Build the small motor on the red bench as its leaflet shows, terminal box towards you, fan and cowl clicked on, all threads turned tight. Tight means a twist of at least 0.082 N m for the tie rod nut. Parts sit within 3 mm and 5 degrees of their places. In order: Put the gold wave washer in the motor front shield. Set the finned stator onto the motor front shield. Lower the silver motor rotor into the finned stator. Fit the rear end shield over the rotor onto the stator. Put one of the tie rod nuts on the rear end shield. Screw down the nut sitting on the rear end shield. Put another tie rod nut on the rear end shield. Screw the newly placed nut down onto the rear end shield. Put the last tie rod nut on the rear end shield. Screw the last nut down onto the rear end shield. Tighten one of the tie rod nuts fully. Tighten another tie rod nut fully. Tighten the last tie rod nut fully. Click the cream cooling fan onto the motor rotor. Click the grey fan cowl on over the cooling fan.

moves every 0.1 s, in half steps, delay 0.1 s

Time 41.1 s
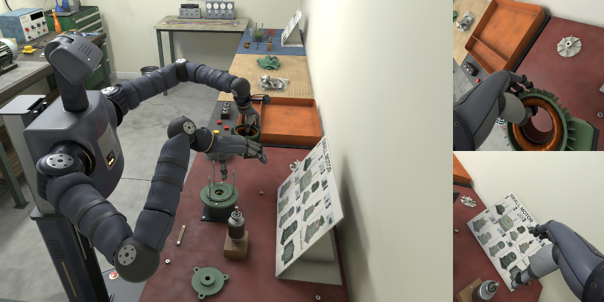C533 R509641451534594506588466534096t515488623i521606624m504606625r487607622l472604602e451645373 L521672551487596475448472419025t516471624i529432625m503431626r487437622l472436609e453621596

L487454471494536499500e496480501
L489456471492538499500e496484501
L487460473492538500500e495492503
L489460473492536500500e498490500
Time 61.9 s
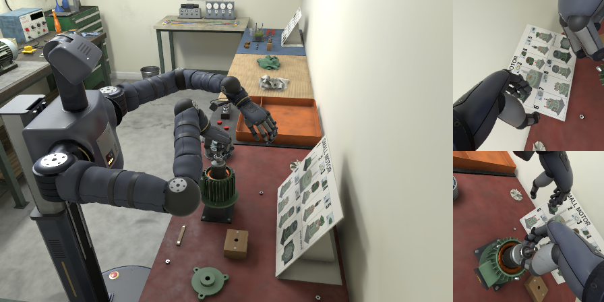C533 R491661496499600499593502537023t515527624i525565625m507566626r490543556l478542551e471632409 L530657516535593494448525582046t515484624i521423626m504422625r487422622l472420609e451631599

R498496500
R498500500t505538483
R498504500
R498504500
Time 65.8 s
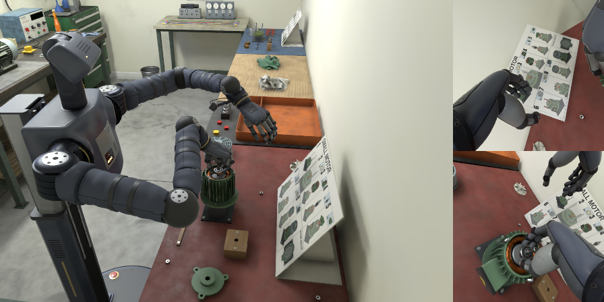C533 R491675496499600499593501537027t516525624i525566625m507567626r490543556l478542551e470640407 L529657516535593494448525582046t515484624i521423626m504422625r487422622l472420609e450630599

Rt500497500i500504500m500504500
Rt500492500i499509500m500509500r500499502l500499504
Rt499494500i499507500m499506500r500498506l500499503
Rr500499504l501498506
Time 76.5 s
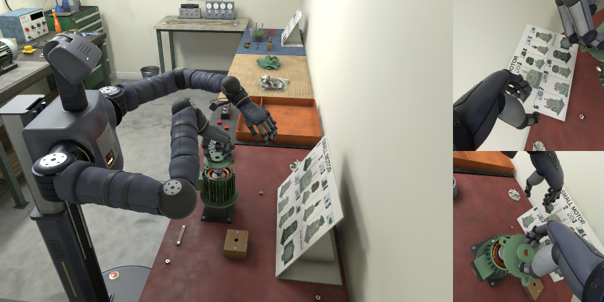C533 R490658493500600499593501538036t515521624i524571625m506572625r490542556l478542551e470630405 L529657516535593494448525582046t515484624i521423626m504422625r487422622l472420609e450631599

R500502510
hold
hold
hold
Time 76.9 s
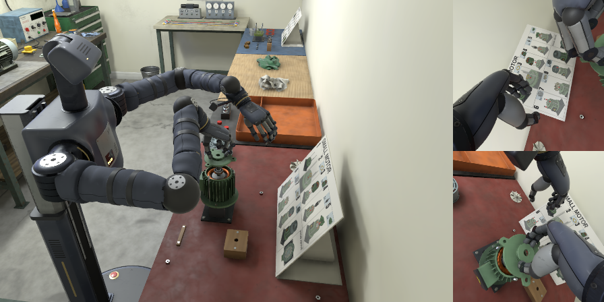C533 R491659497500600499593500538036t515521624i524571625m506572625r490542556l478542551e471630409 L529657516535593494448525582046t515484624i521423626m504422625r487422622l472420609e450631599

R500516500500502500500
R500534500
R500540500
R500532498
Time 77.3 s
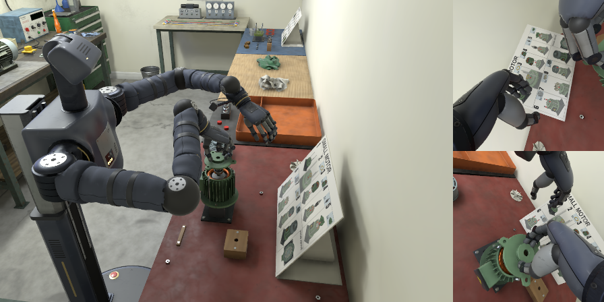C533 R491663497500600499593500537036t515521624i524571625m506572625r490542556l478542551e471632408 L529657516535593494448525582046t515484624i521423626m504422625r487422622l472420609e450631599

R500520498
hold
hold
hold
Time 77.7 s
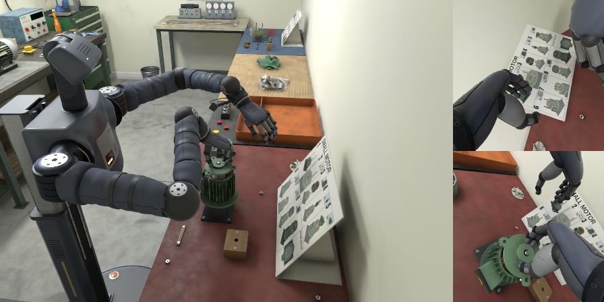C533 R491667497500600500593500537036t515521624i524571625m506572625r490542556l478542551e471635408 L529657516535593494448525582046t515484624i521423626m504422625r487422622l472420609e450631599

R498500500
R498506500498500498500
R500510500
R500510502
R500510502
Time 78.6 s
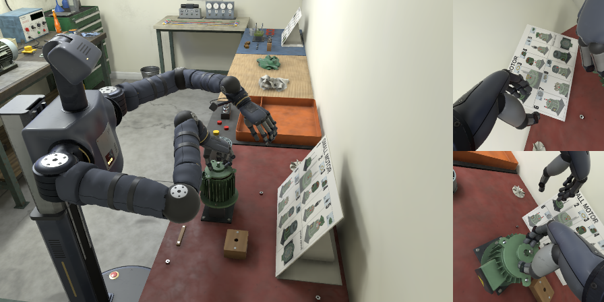C533 R491672497501600499593500537036t515520624i524571625m506572625r490542556l478542551e471637408 L529657516535593494448525582046t515484624i521423626m504422625r487422622l472420609e450631599

R500510500
R500508500e500496500
hold
hold
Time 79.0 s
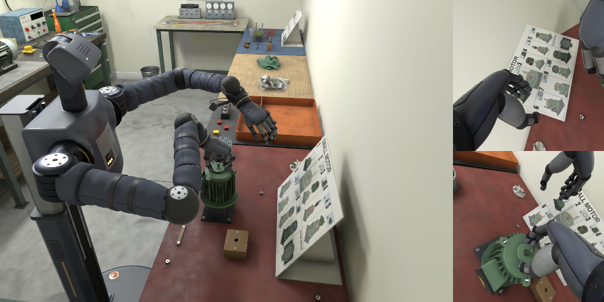C533 R491673497501600499593499537036t515520624i524571625m506572625r490542556l478542551e471637408 L529657516535593494448525582046t515484624i521423626m504422625r487422622l472420609e450631599

R500500500
hold
hold
hold
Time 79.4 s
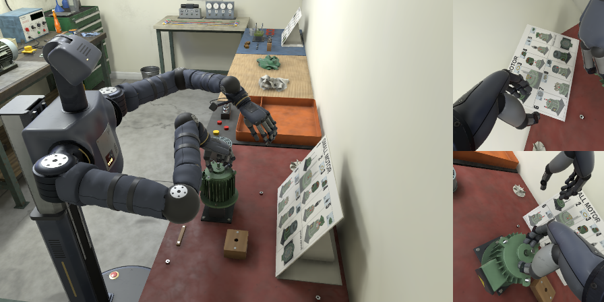C533 R491673497501600499593500537036t515520624i524571625m506572625r490542556l478542551e471637408 L529657516535593494448525582046t515484624i521423626m504422625r487422622l472420609e450631599

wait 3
Rt501512498i500494499m500494499
Rt500501500i500499500m500499500
Rt500498500i500502500m500501500
Rt500497500i499503500m500503500
Rt500497500i500504500m500504500
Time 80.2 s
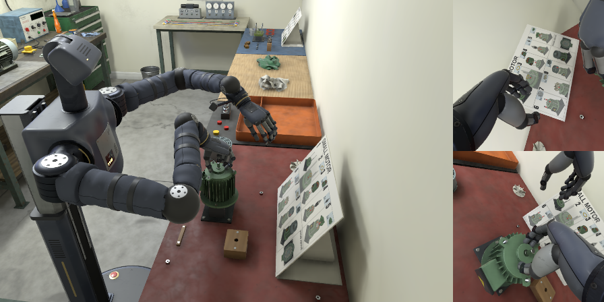C533 R491673497501600499593500537039t514518624i524572625m506573625r490542556l478542551e471637408 L529657516535593494448525582046t515484624i521423626m504422625r487422622l472420609e451631599

Rt500493500i500508500m500508500r500499502l500499501
Rt501491500i500511500m500508500r500497503l500498505
Rt501491500i500508500r500499506l500499504
Rt501497500i500503500r500499504l501498504
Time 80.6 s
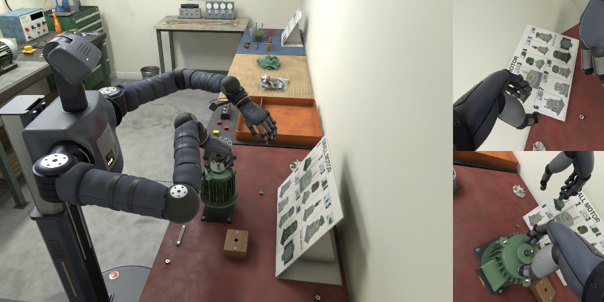C533 R491673497501600499593500537053t515512624i524580625m506581625r490541558l478540552e471637408 L529657516535593494448525582046t515484624i521423626m504422625r487422622l472420609e450631599

Rt500501500r500500503l501499504
Rr500500502l501499504
Rm500501500r500500502
Rr500500502
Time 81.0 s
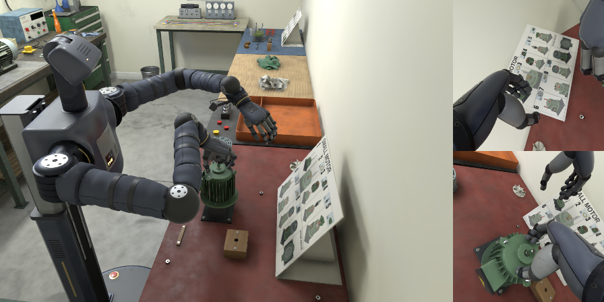C533 R491673497501600499593500537059t515510624i524583625m506583625r490540563l479539558e471637408 L529657516535593494448525582046t515484624i521423626m504422625r487422622l472420609e450631599

Rr500500502
R500488500r500500502
R500470500
R500458500
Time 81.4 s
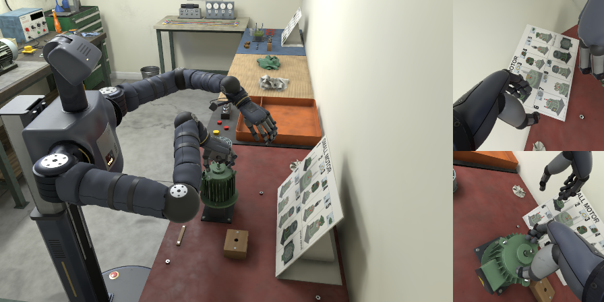C533 R491671497501600499593500537058t515510624i524583625m506584625r490540565l479539559e471636408 L529657516535593494448525582046t515484624i521423626m504422625r487422622l472420609e450631599

R498460502
R500472502
R500488500
hold
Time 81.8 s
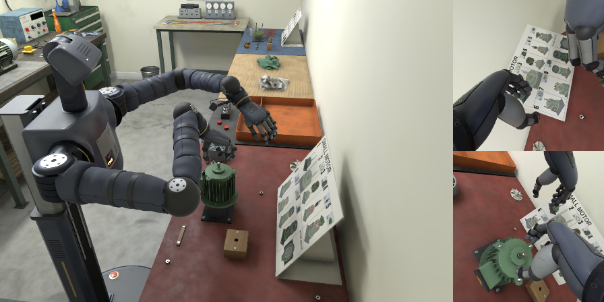C533 R491664497501600499593500537058t515510624i524583625m506584625r490540566l479539559e471632409 L529657516535593494448525582046t515484624i521423626m504422625r487422622l472420609e451631599

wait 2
Rt500498501i499503501m500495499
Rt500491501i497511501m499479489
Rt500483500i494518500m499466472
Rt500481498i493517498m500467458
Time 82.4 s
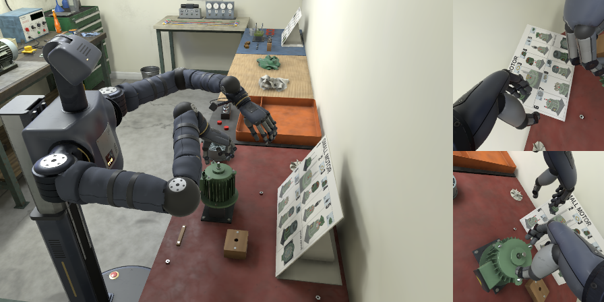C533 R491664497501600499593500537060t515507625i523588626m506576623r490540566l479539559e471632409 L529657516535593494448525582046t515484624i521423626m504422625r487422622l472420609e451631599

Ri494511497m502483464
Rm501494478
hold
Rm500499496
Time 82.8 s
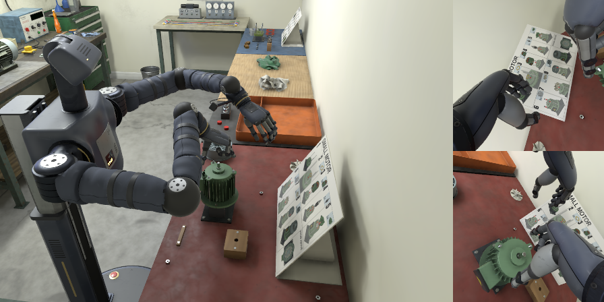C533 R491664497501600499593500537071t515489623i515605624m506544578r490540566l479539559e471632409 L529657516535593494448525582046t515484624i521423626m504422625r487422622l472420609e451631599

R499498496t500503501i500496501 L500502502
R499494475t500511501i500488501 L499514518500498500500
R501488453i500488501 L499528536500494500500
R502484427500502498500t500512500i500491499 L500542555500488500500
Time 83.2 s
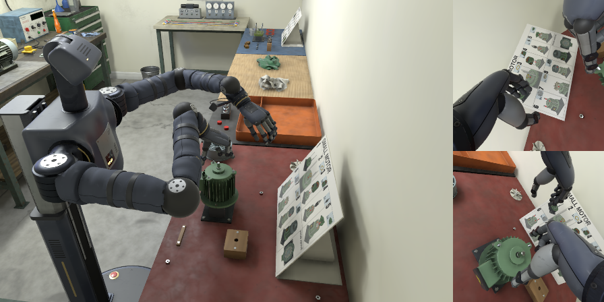C533 R491663495501600499593500537064t515492624i515599626m506543574r490540566l479539559e470632407 L529658517535593494448525581046t515484624i521423626m504422625r487422622l472420609e450632600

R503482411501502496500t500511500i500491500 L500552565500484500500
R505480399501504496500t500512500i500488500 L499554567500482500500
R508480396501504496500t500513500i500488500e448494407 L501548561500484500500
R510480394501504496500t500511500i500489500 L501536547500490500500
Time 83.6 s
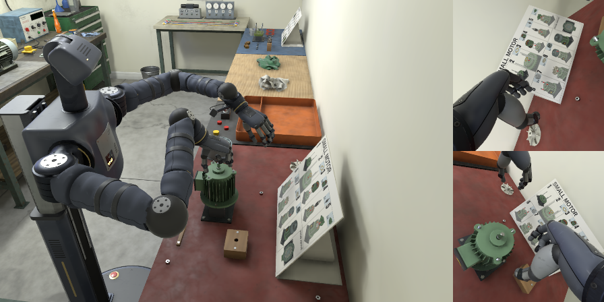C533 R492659477504600500594497535042t515507625i515584626m506543574r490540566l479539559e464633390 L529668531536593497439525575046t515484624i521423626m504422625r487422622l472420609e442636607

R514480395501506494500t500510500i500488500 L500526533
R518484395499506494500t500509500i500490500 L501514518
R524486397499508494500t500509500i500494500
R530488398501508492500t500501499i500495499 L500500500
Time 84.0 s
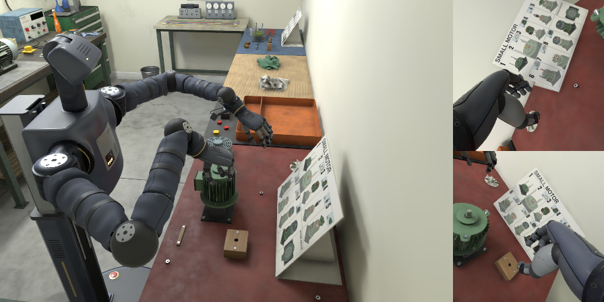C533 R495655454508600500595493531021t515520625i515570626m506543574r490540566l479539559e450633371 L530674538536593499436525572046t515484624i521423626m504422625r487422622l472420609e438638609

R534488398502508490500t500508498i501488497m500500498r500501498l500501499
R537492399500510490500t500502500i500497500m500501500r500501500l500500501e430500450
R543494404500510490500t501510498i501493498m500500499r500500499l500500499
R547498413500510488500t500499501i499506501m500500501r500500501l500500501
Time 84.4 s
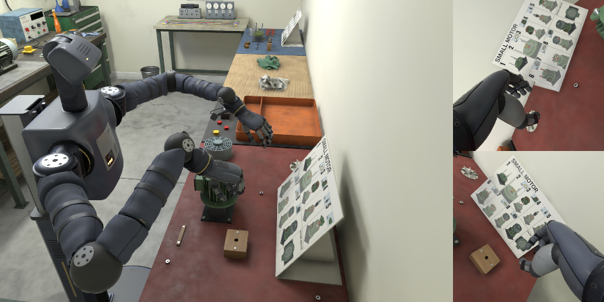C533 R502653432514599500596486525010t515527623i516561624m506543573r490541565l479539559e435633358 L530674538536593499436525573046t515484624i521423626m504422625r487422622l472420609e438638609

R548502420500510488500m500500501
R548508428500508490500r500500501
R548512438500508492500
R549522448500508492500
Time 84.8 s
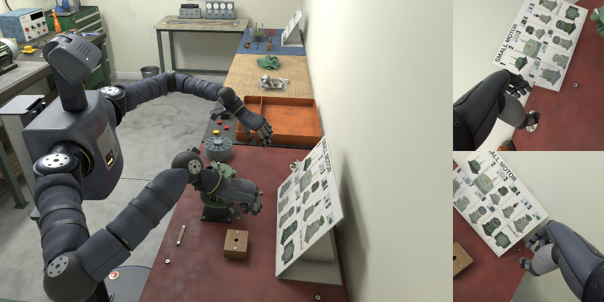C533 R513653415522598499596478519013t515527624i515566625m506544574r490541566l478539560e426635354 L530674538536593499436525573046t515484624i521423626m504422625r487422622l472420609e438638609

R551530455500508492500
R553538459500506492500
R553546465497506493500
R557554470497506493500
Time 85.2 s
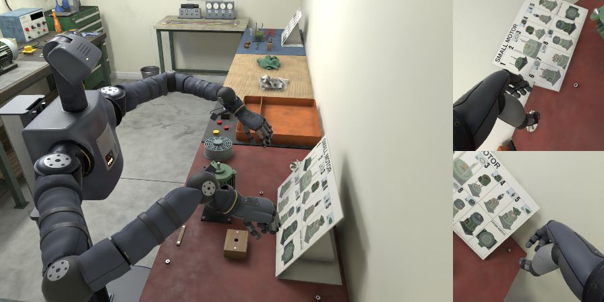C533 R524659404527596498595473514013t515527624i515566625m506544574r490540566l478539560e425638354 L530674538536593499436525573046t515484624i521423626m504422625r487422622l472420609e438638609

R557560478500506492500e520518512
R558568485500506492500
R559574491499504494500
R560582495499504494500
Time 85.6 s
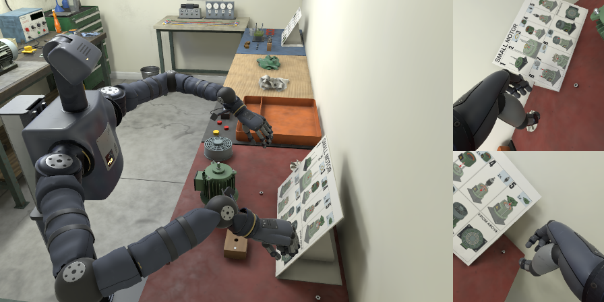C533 R536672399532595495595469510013t515527624i515566625m506544574r490540566l478539560e430642356 L530674538536593499436525573046t515484624i521423626m504422625r487422622l472420609e438638609

R559584499499504494500
R554582504501504496500
R546574507501504496500
R535558509
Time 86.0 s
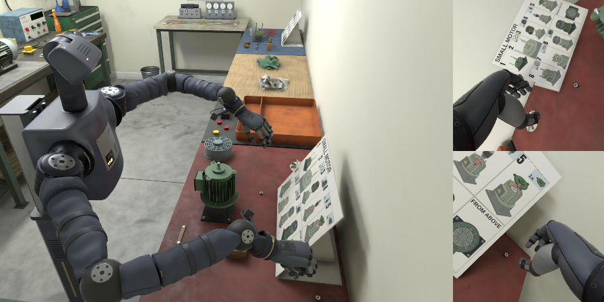C533 R549690398534594494594466508013t515527624i515566625m506544574r490540566l478539560e438650363 L530674538536593499436525573046t515484624i521423626m504422625r487422622l472420609e438638609

R525540507
R513522505
hold
hold
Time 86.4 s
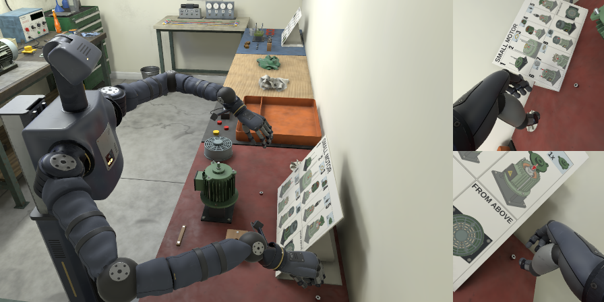C533 R555700400535593494593465507013t515527624i515566625m506544574r490540566l478539560e442655368 L530674538536593499436525573046t515484624i521423626m504422625r487422622l472420609e438638609

hold
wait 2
R500500498
R500498498
R500498498
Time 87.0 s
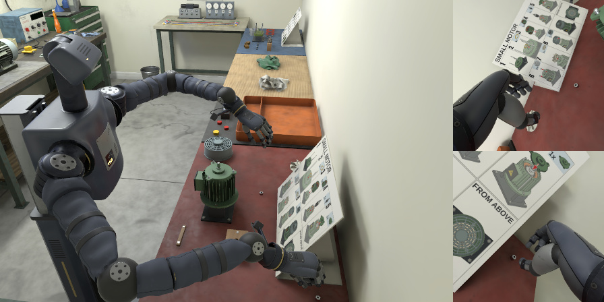C533 R555700400536593494593465507013t515527624i515566625m506544574r490540566l478539560e442656368 L530674538536593499436525573046t515484624i521423626m504422625r487422622l472420609e438638609

hold
hold
hold
R482492486e485488483
R462484473e466482467
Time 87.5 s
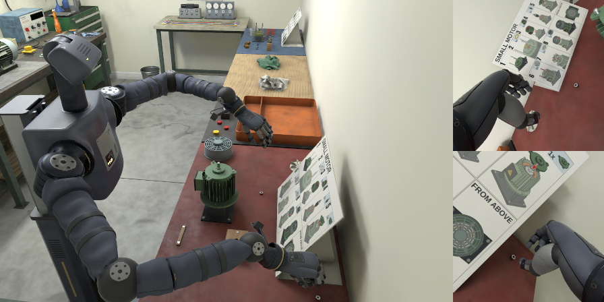C533 R555699399536593494593465507013t515527624i515566625m506544574r490540566l478539560e442655368 L530674538536593499436525573046t515484624i521423626m504422625r487422622l472420609e438638609

R444476461e447478455
R434472459500500500500e440478454
R437472470e441476458
R445476488
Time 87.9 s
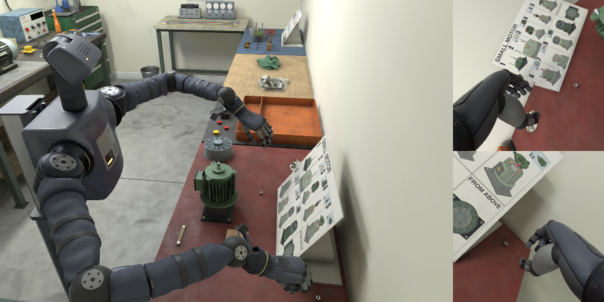C533 R543694391536593494593464506013t515527624i515566625m506544574r490540566l478539560e432651359 L529674538536593499436525573046t515484624i521423626m504422625r487422622l472420609e438638609

R451476513
R451474535
R453472552
R459474557
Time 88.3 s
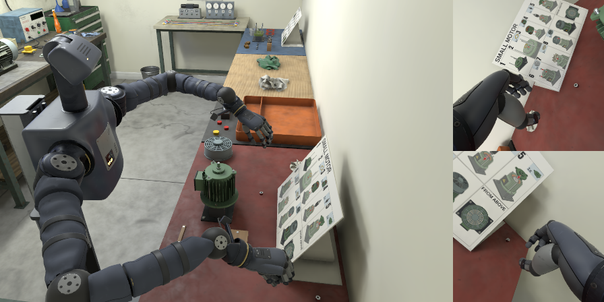C533 R532689395536593494593464507013t515527624i515566625m506544574r490540566l478539560e423648354 L530674538536593499436525573046t515484624i521423626m504422625r487422622l472420609e438638609

R468480549
R479486537
R490492519
R497498506
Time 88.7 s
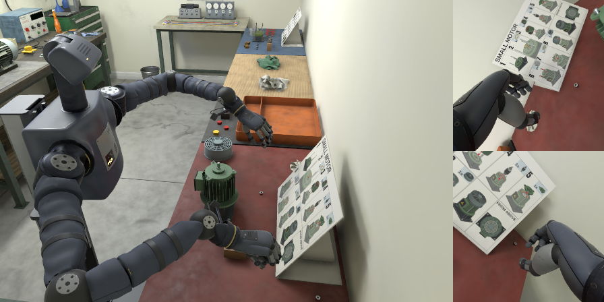C533 R526685405536593494593465507013t515527624i515566625m506544574r490540566l478539560e423648354 L530674538536593499436525573046t515484624i521423626m504422625r487422622l472420609e438638609

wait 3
B500500501
B500500511
B500500528
R501500504 L499500504500498500500 B500500546
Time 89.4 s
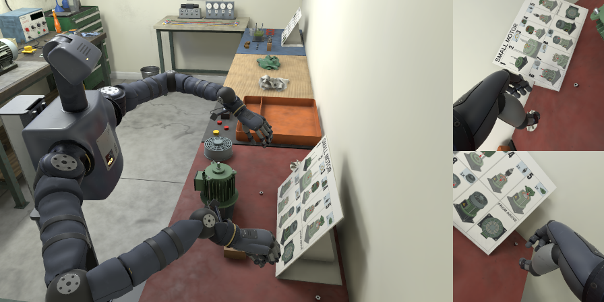C533 R526685406536593494593465507013t515527624i515566625m506544574r490540566l478539560e424648354 L529674540536593499435525572046t515484624i521423626m504422625r487422622l472420609e437638610

B500500556
L499500506 B500500557
R500498502 B500500548
R498498498 B500500532
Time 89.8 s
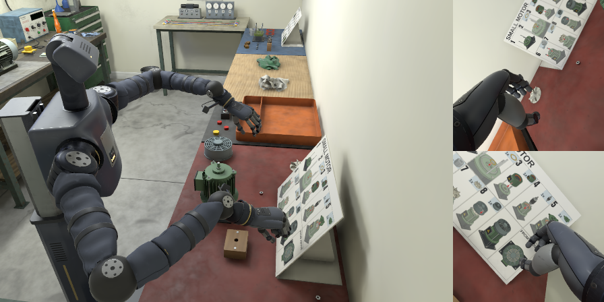C533 R537685431536593499591465522013t515527624i515566625m506544574r490540566l478539560e444648364 L519675563535593505425525561046t515484624i521423626m504422625r487422622l472420609e417638618

B500500513
R500500492 L501500494
hold
L500500498
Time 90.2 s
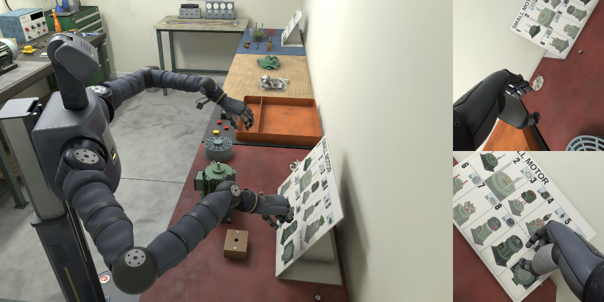C533 R539684440536593501590465527013t515527624i515566625m506544574r490540566l478539560e451648368 L514674571535593507421525556046t515484624i521423626m504422625r487422622l472420609e409638620

R500500502
hold
hold
hold
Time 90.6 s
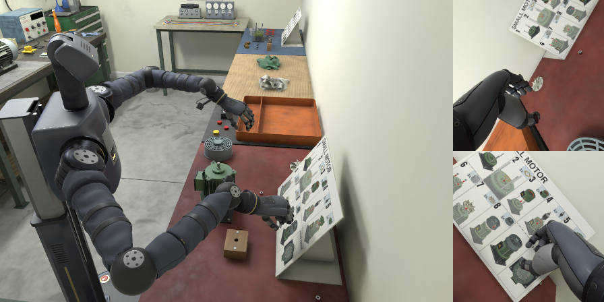C533 R539684440536593502590465527013t515527624i515566625m506544574r490540566l478539560e450648368 L514674571535593507421525556046t515484624i521423626m504422625r487422622l472420609e409638620

R483484495
R465468489500502500500
R462458474
R469460461500504500500
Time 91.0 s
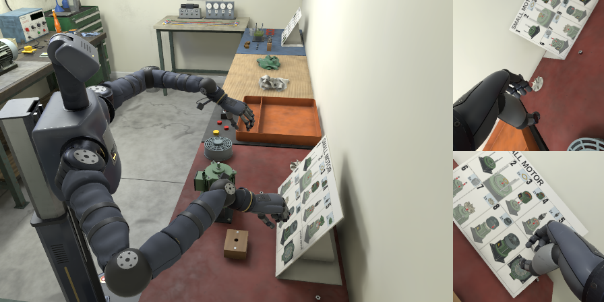C533 R535680438536593501590465526013t515527624i515566625m506544574r490540566l478539560e448646366 L514674571535593507421525556046t515484624i521423626m504422625r487422622l472420609e410638620

R484468444500504500500
R499478431500506502500
R516486417498508502500
R527492411498510500500
